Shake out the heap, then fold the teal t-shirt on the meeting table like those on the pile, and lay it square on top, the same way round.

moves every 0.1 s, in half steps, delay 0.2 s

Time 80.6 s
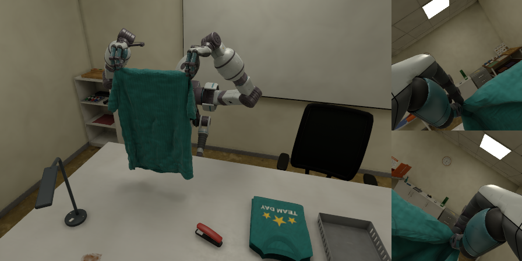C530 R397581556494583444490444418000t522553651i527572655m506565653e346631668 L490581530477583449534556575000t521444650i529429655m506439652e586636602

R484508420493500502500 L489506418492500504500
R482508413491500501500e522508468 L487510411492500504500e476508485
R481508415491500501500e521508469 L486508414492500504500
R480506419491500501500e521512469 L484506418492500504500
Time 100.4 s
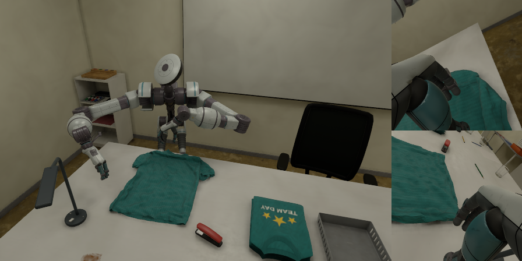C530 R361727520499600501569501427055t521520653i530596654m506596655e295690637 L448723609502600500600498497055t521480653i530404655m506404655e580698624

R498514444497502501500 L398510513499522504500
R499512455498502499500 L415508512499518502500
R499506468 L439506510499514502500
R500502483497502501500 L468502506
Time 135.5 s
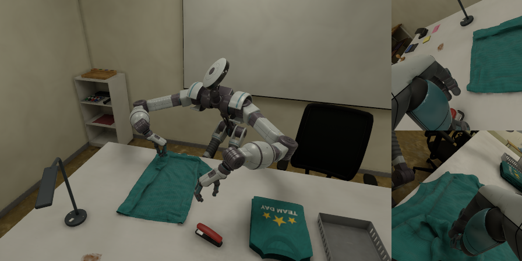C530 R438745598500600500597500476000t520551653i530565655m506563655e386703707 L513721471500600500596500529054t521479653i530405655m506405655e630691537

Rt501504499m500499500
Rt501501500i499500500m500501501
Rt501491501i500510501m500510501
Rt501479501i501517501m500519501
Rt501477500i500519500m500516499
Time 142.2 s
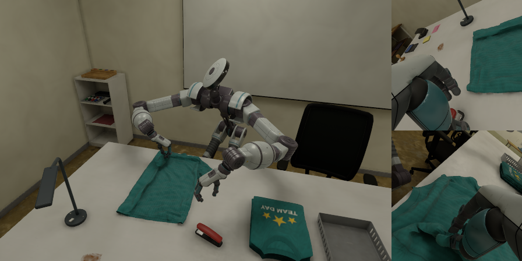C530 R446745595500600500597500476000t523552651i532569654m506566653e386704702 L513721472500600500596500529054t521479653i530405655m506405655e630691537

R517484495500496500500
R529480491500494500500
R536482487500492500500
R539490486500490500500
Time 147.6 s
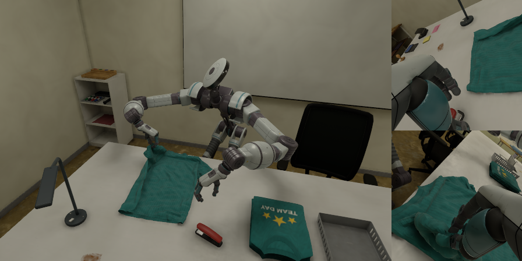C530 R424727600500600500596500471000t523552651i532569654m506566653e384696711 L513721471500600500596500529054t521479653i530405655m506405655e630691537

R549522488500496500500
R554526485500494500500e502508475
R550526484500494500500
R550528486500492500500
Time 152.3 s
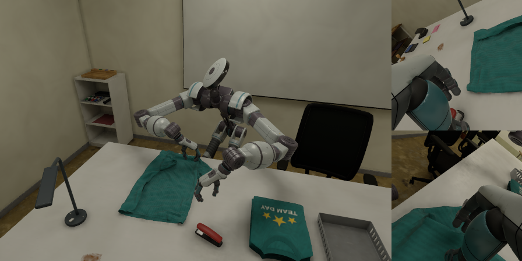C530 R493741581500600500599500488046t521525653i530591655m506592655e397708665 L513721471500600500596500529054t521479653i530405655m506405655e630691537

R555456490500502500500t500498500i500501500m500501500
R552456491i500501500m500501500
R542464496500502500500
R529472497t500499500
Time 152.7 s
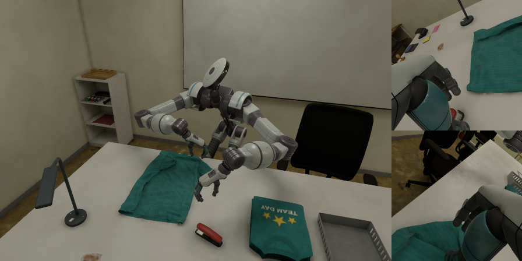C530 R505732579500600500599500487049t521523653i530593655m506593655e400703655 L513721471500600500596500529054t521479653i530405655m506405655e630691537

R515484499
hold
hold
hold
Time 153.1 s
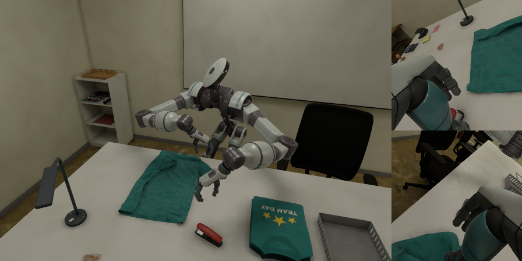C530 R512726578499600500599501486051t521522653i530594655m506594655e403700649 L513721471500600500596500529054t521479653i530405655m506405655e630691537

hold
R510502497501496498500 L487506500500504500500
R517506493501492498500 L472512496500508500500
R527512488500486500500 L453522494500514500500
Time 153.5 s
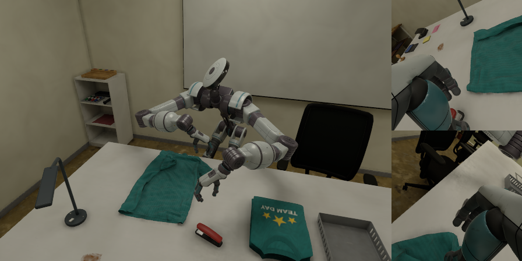C530 R512726578500600500599500486051t521522653i530594655m506594655e403700649 L513721471500600500596500529054t521479653i530405655m506405655e630691537

R533518486500484500500 L443528493500518500500e446508485
R537522485500482500500 L441534494500520500500
R534526487500480500500e527510465 L445536493500518500500
R531530490498480499500 L451540495500518500500
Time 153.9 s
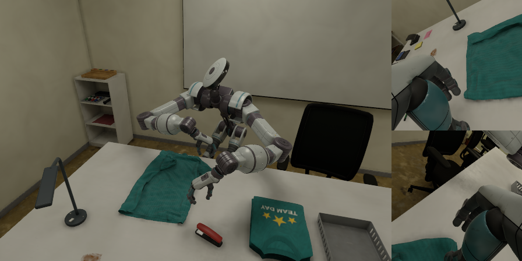C530 R518729576500600501600500498051t521522653i530594655m506594655e409703641 L502727470500600500599500517054t521479653i530405655m506405655e619693534

R527534490498482499500 L455542495498520499500t500499500i500501500m500501500
R524536492500480500500 L457544495498520499500
R520538490500480500500 L462546495500518500500
R520540492500484500500 L466546494500516500500
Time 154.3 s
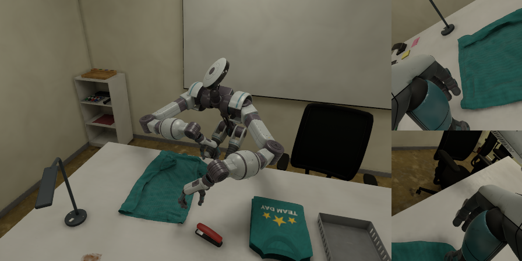C530 R524736574500600500599500512051t521522653i530594655m506594655e415706635 L492735469500600500600500503053t521478653i530405655m506405655e607697532

R517546493500486500500 L468548493499514502500
R515552495499490502500e516520491 L472554494499512502500e464518500
R510558495499492502500e512524496 L478560496500508500500
R507562498500494500500e509528503 L486560497498506499500
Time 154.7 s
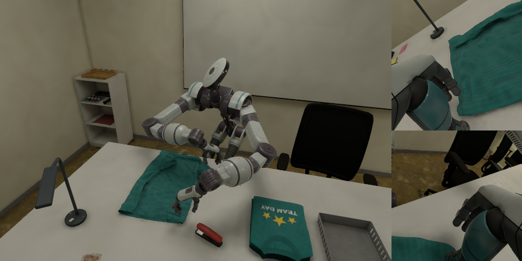C530 R528744572500600500598500522051t521522653i530594655m506594655e418710633 L486744468500600500600500494052t521478653i530406655m506405655e600701532

R504560499e506532508 L494560500
R500550500 L499548497
R500536500 L500538500
R498518499 L500516500
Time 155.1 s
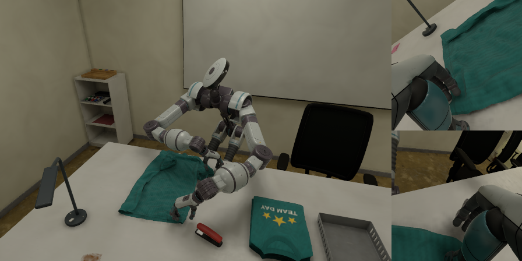C530 R529757572500600501597500525051t521522653i530594655m506594655e421716633 L483757467500600500599500490052t521478653i530406655m506405655e595705532

L499506502
hold
hold
Li500501500m500501500
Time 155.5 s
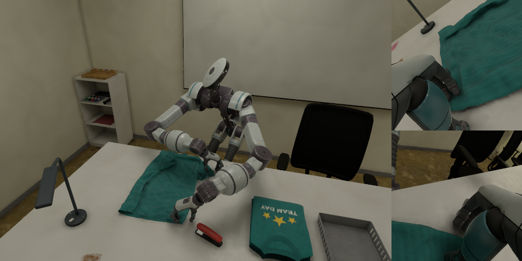C530 R529759572499600500597501525051t521522653i530594655m506594655e421718633 L483760468500600500600500490052t521478653i530406655m506406655e595707533

Rt500501500i500499500m500499500 Lt500499500
Ri500498500m500498500 Lt500498500i500502500m500503500
Rt501502500i500499500m500499500 L498502499m500502500
Rt501509499i500494499m500497499 L496502499t500491499i500506499m500504499
Rt502520497i499488498m500494498 L496502499t500497500i500503500m500503500
Rt502523495i499486497m500492498 Lt500496500i500505500m500505500
R500506500t502526493i500484496m500490498 L498502499t500497500i500504500m500505500
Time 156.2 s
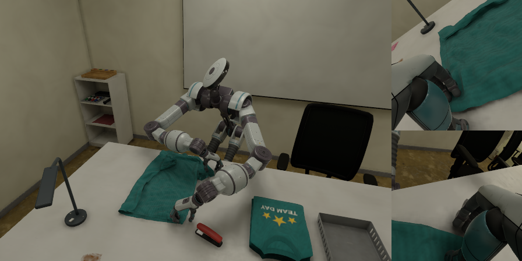C530 R529759572499600500597501525044t521526653i530590654m506591654e421718633 L483760468500600500600500490043t522473653i530410654m506410654e594708533

R498504499t499490503i501505502m500502502 L498502499t500495499m500502499
Rt498487505i500506503m500501502 L496502501t501484497i500509498m500504499
Rt498488505i500504503m500499502 Lt500499500i500502500m500502500
Lt499500501i500503501m500503501
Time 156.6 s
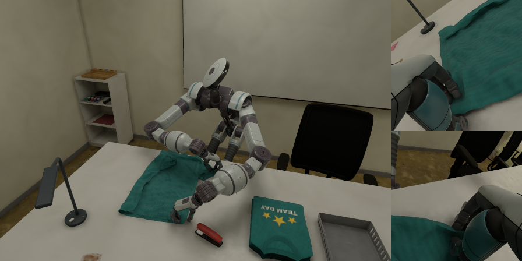C530 R529760572500600500597500525018t522543650i530580653m506585653e421718634 L482760467500600500600500490034t522469653i530414654m506414654e594708533

R498506499t500500501i500496500m500495500 L498502499t499502502i500501501m500503501
Ri500496500m500495500 L496502499i500503501m500504501
Rt500502501i500495500m500495500 L496502499t500496500i500505500m500505500
Ri500495500m500495500 L496502499t500495500i500505500m500506500
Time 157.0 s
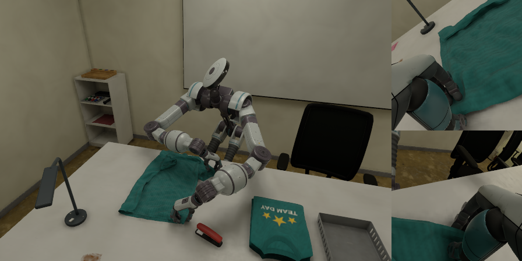C530 R529759572500600500597500525021t521539653i530580654m506581654e421718634 L482760468500600500599500490027t521465653i530419655m506418655e593708533

R498508499t501506499i500495499m500498499 Lt500493498i500505499m500503499
R498508499t502519494i500487496m500493498 L498502499t502481494i499512496m500506497
Rt503530488i500481493m501490496 L498502499t503470489i499519493m501510496
Rt503526489i499483493m501490496 Lt503472489i499518493m501510496
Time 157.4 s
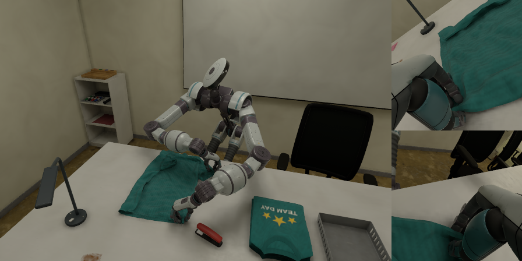C530 R528759572499600500597501525011t522543653i530574654m506576654e421718634 L481760468500600500599500490014t522459652i530425654m506424654e593708533

Rt503522490i499484493m500493497 L496500501t502479491
R500502500t503522490 Lt503478490i500517493m500506498
Ri500483493 Lt503478490
Rt504522490i500482493m501496499 Lt503477490i500518493m500506498
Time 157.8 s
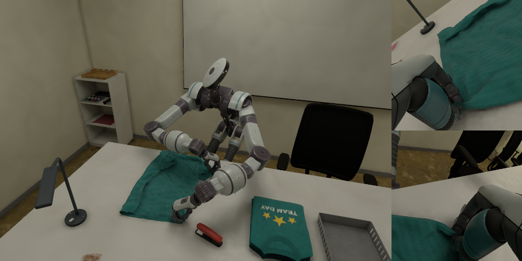C530 R528760572500600500597500525000t522552650i529570653m506568651e421718634 L481760468500600500599500490000t522449650i529429653m506430651e592708533

Li500519493
Rt503523490m501495499 Lm500506498
Ri498482492 Lt503476490i500520492m500506498
Ri498481492m500495498
Rt503524490 Lt502475489i499520492m501506498
Rm500495498 Li499521491m501507497
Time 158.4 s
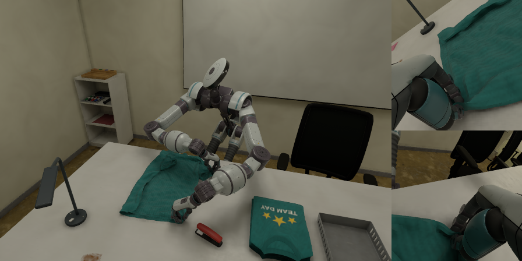C530 R528760572500600500597500525000t522553650i530570653m507567652e421718634 L480760468500600500600500490000t523449651i530429654m506432652e592708533

Rt504524489 Lt502474488
R500504500i499480492m500494498
Rt504524489i499479492 Li497521491
Lm500507497
Rt504525488i500479491m500494497
Rt504526488i500479491
Rm501494497 Li499522491
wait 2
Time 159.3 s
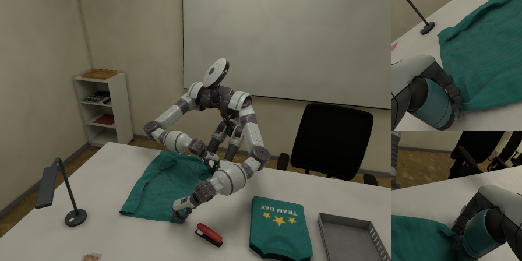C530 R528760572500600501597500525000t521553651i528569654m506566652e421718634 L480760468500600500600500490000t523449651i530430654m506433652e592708533

Lt502473488m500507497
hold
hold
Lm501507497
Lt502472488i496521491
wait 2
R498490499498502499500 L498496499t502472487i496522490m500508496
R497472501498504499500 L498486499i496523490
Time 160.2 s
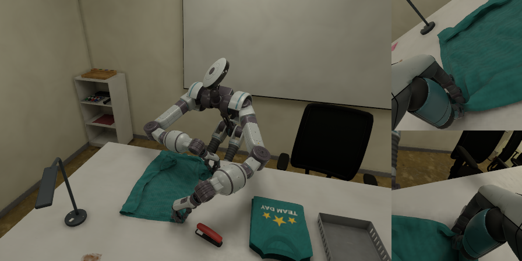C530 R528760572500600501597500525000t521553651i528569654m506566652e421718634 L481760468500600500600500490000t523448652i533431655m506434653e592708533

R492452504499508502500 L494474500t503472487
R489438507499510502500e482462502 L492464504
R485434507500512500500e476460508 L490462505
R480438508501514498500 L488466504
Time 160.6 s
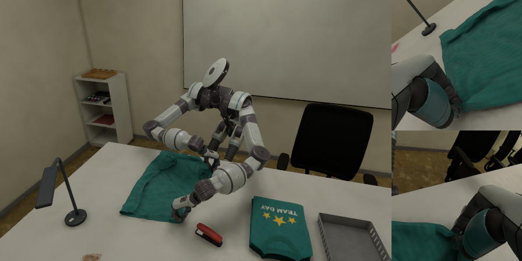C530 R527753572500600500598500521000t521553651i528569654m506566652e419716634 L480756468500600500600500490000t520448651i525430655m505434652e592707532

R475442510501514498500 L483472505m501508497
R468444512500516500500 L479470505500502500500
R459444513500516500500 L477470505
R454446516500516500500 L476472507500502500500e479478495
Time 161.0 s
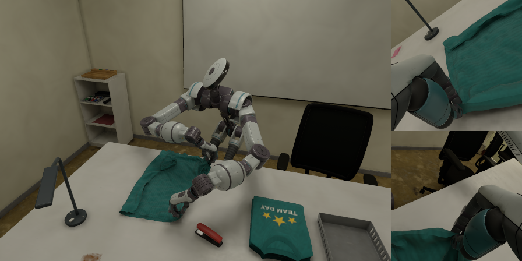C530 R522740574500600500599500512000t521553651i528569654m506566652e414709637 L477749469500600500599500490000t520448652i525430655m505435653e590704532

R450452516500516500500 L476476507i504524490e480480495
R447460517502518501500 L475478506500502500500
R447466517502518501500e461474550 L474484508t505471487
R445472517500518500500e464478553 L472486507500502500500
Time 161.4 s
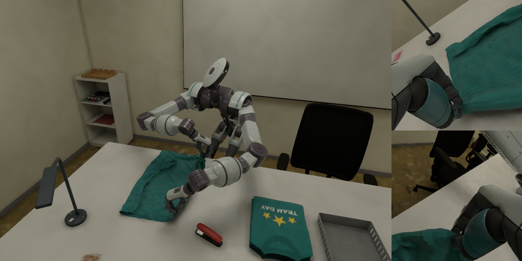C530 R513729577500600499600500500000t521553651i528569654m507566652e407703644 L472744470500600500599500489000t521448652i528430655m505435653e586700531

R443476518500520500500e465482558 L472486507500502500500
R440478519500522500500e466486560 L469488508500502500500
R436482518502520501500e465484564 L469492508500502500500m501508496
R436486518502520501500 L471494509500504500500
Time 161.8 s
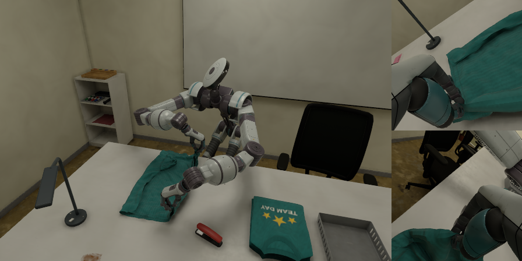C530 R501724581500600500599500486000t521553651i528569654m507566652e399699655 L466741471500600500599500487000t522448652i530431655m505435653e581698531

R446490515500516500500 L474494508
R462494512500512500500 L481496506
R479498505 L491498501
R493500502
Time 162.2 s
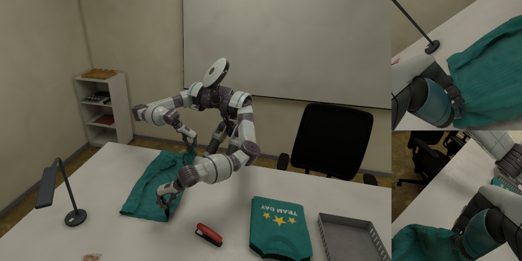C530 R489721584500600500596500473000t521553651i528569654m507566652e393697668 L460739473500600500599500485000t523448652i530431655m506435653e575697531

hold
hold
hold
hold
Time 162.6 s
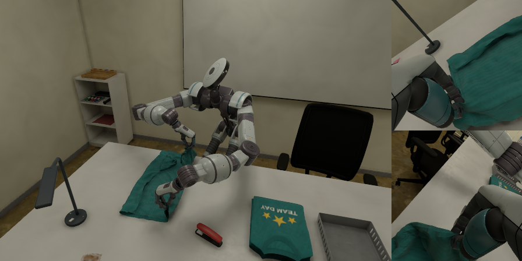C530 R487721585500600500596500471000t521553651i528569654m507566652e392697671 L460739473500600500599500485000t523448652i530431655m506435653e574697531

L499498502
hold
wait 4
R489504502500504500500 L495502502
R474510508500510500500 L489504502
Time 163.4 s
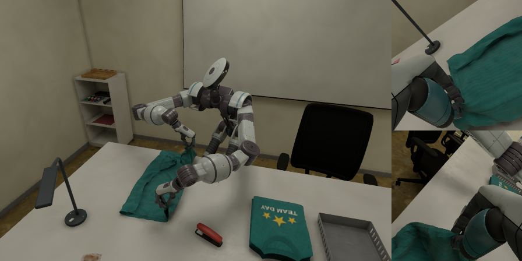C530 R487721585500600500596500472000t521553651i528569654m507566652e392697671 L460739473500600500599500485000t523448652i530431655m506435653e574697531

R459518513500514500500 L481510506
R450524516500516500500 L478512507
R446530515501518498500 L478516507
R448532515500518500500e485506567 L479516505
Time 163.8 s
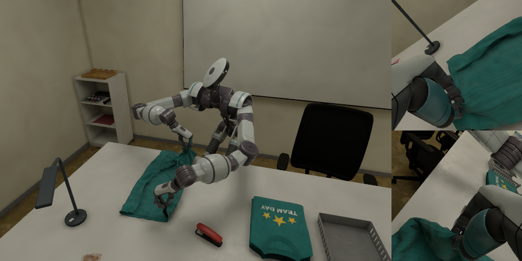C530 R482723587500600500594501465000t521553651i528569654m507566652e390697676 L457740474500600500599500485000t523448652i530431655m506435653e573698532

R450534514500518500500e489506562 L477518505
R453536513500518500500e489504560 L479518505
R454538511500518500500e493510557 L481522506
R456538512499518502500e496512554 L481524506
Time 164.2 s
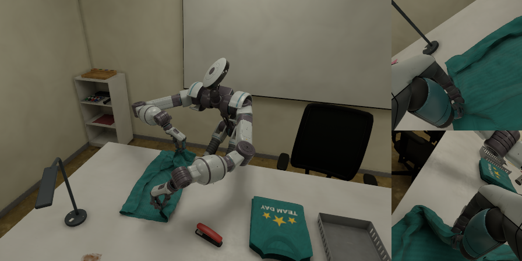C530 R470731590500600500587500451000t521553651i528569654m507566652e387700692 L452744476500600500599500485000t523448652i530431655m506435653e568699533

R460542511499518502500e497512552 L479522505
R460546511500518500500e497510550 L481524506
R462550510500516500500e499512546 L482526504
R466548507500516500500e500510542 L482528504
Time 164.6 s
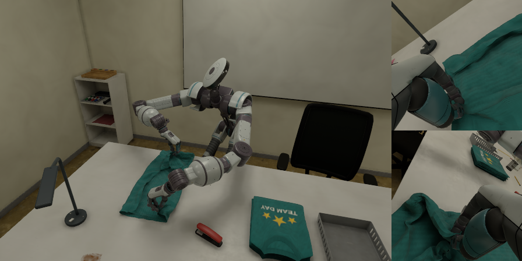C530 R461740592500600500580500441000t521553651i528569654m507566652e386702703 L448749477500600500599500485000t523448652i530431655m506435653e564701534

R473542505500514500500 L486522504
R482532504499510502500 L490516503
R490516503499506502500 L496508501
R497506501
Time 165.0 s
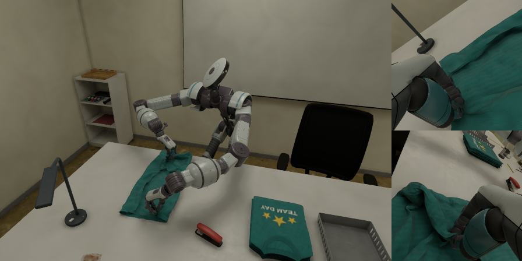C530 R455748593500600501575500434000t521553651i528569654m507566652e386704709 L445753477500600500599500485000t523448652i530431655m506435653e561703535

hold
hold
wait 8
R494500500 L489498502500502500500
R487500502 L477496505
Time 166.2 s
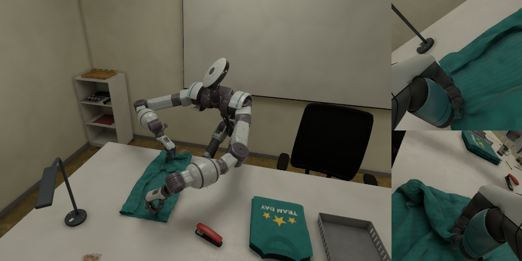C530 R455749593500600500574500432000t521553651i528569654m507566652e386704710 L445754478500600500599500485000t523448652i530431655m506435653e561703535

R484500503 L469496508500502500500
R484500503 L470498506500502500500
R485502501 L472500507500504500500
R485506501 L472504507498504499500
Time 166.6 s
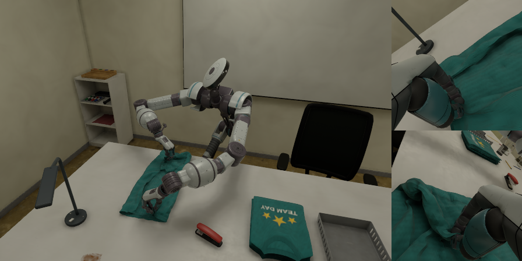C530 R452749594500600500574500432000t521553651i528569654m507566652e386704712 L439754479500600500599500483000t523448652i530431655m506435653e555702537

R484510503 L472508507498504499500
R484510503 L474510508500504500500
L483506505
R497502501
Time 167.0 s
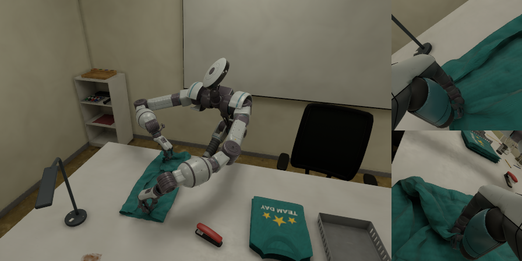C530 R449751594500600500574500432000t521553651i528569654m507566652e386704713 L434755480500600500598500481000t523448652i530431655m506435653e549702538

hold
hold
hold
hold
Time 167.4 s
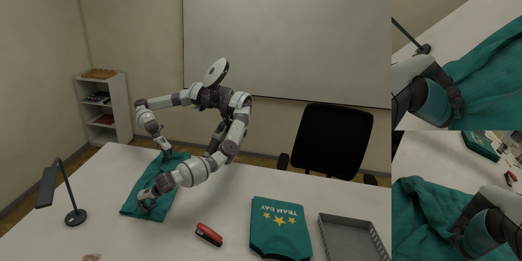C530 R449751594500600500574500432000t521553651i528569654m507566652e386704714 L433755480500600500598500480000t523448652i530431655m506435653e546701539

hold
hold
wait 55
R500506500 L498504499
R499512502 L497508501
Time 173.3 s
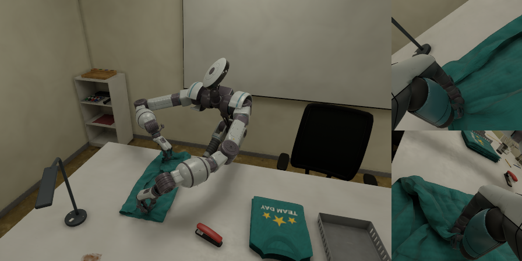C530 R448751594500600500574500432000t521553651i528569654m507566652e386704714 L433755480500600500598500480000t523448652i530431655m506435653e546701539

hold
R497504501
hold
R500500500
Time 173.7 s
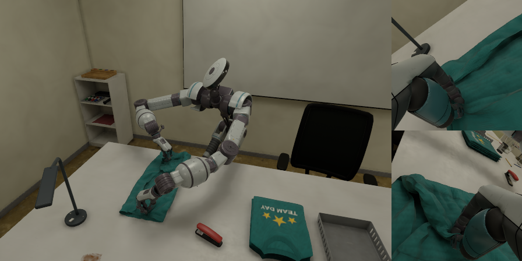C530 R448753595500600500574500432000t521553651i528569654m507566652e386705714 L433756481500600500598500480000t523448652i530431655m506435653e546702539

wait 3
Rt503520491i502483493m500497498 Lt502478490i499519492m501504497
Rt502502499i502497498m499506501 Lt500496497i499504497m500493500
Rt500485502i501510500m499515502 Lt499515501i500490499m500484501
Rt499480502i500514500m499516502 Lt499519502i500486500m500483502
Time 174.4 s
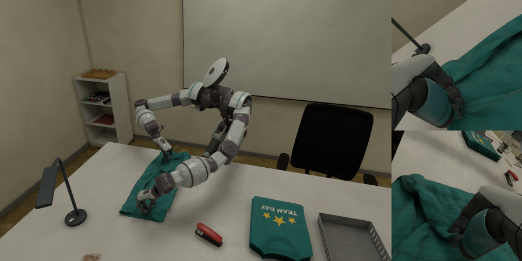C530 R448753595500600500574500432000t522553651i530569654m506566652e386705714 L433756481500600500598500480000t523448652i530431655m506435653e546702539

Rt499479502i500514501 Lt499521502i500485501m500487502
Rt500490501i500507501 Lt500510501i500493501m500495501
Rt500498500i500501500 Lt500503500m500499500
Rt500501500i500499500 Lt500499500i500501500
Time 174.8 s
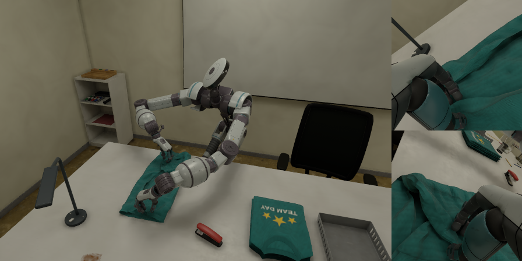C530 R448753595500600500574500432030t521533653i530583654m505583654e386705714 L433756481500600500598500480030t521467653i530416655m506417655e546702539

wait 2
R500486500t500499500i500501500m500501500 L501486498m500499500
R500468500t500498500i500502500m500502500 L501468498t500502500i500499500m500498500
R499446502t500497500i500503500m500503500 L503446499t500503500i500497500m500497500e507470492
R497436501t500498500 L504436499t500501500i500498500m500499500e510466491
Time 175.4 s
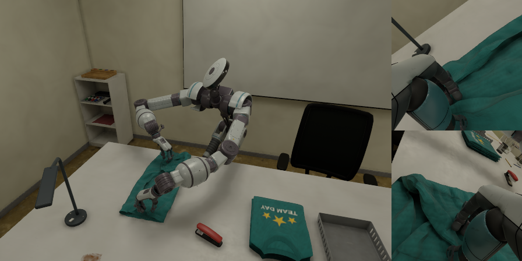C530 R448751594500600500574500432031t521532653i530583654m505584654e386705714 L433754480500600500598500480031t521467653i530417655m506416655e546702539

R496436501500502500500t500497500i500503500m501503500 L507436498500498500500t500503500i500496500m500497500e512468489
R496448501501504498500t500498500i500502500 L508448501500496500500t500501500i500499500m500499500
R490454499500510500500t500497500i500503500m500503500 L511456500500490500500t500504500i500497500m500497500
R486458497500516500500 L516460503500484500500t500501500i500499500m500499500
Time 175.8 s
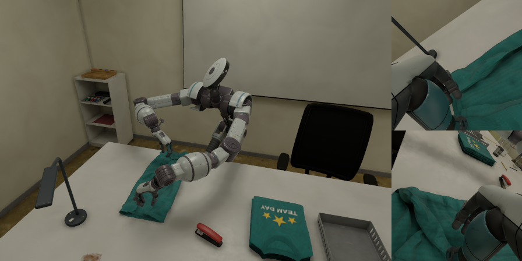C530 R448739595500600500573500432037t521529653i530587655m506587654e385700713 L434742480500600500598500481037t521470653i530413655m506413655e548696538

R480460497500520500500t500498500i500502500m500502500e496472511 L524462504500480500500t500503500i500497500m500497500
R473462497500520500500 L530464506500480500500t500501500i500499500m500499500
R463464496500518500500t501498500i500502500m500502500 L535466508502482501500t500503500i500498500m500497500
R458466494500518500500 L541468510502482501500t501501500m500499500
